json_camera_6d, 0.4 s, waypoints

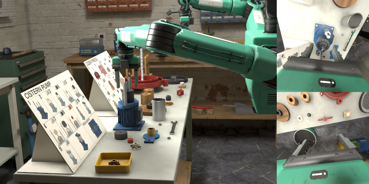R 257 -292 2100, 4 97 22, 18 -23 96, 110. L -47 -29 1627, 4 97 22, 99 0 -17, 66. Base. Camera 521, -4 -97 -23
{"right": {"position": [0.257, -0.292, 2.100], "rotation": [-0.983, 0.000, 0.186, 0.181, -0.227, 0.957], "gripper": 0.110}, "left": {"position": [-0.047, -0.029, 1.627], "rotation": [0.167, -0.224, 0.960, 0.985, -0.001, -0.172], "gripper": 0.066}, "base": [0.000, 0.000, 0.000]}

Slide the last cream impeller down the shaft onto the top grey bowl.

{"right": {"position": [0.258, -0.292, 2.100], "rotation": [-0.983, -0.001, 0.186, 0.181, -0.228, 0.957], "gripper": 0.110}, "left": {"position": [-0.045, -0.090, 1.574], "rotation": [0.175, -0.229, 0.958, 0.984, 0.002, -0.179], "gripper": 0.032}, "base": [0.000, 0.000, -0.001]}
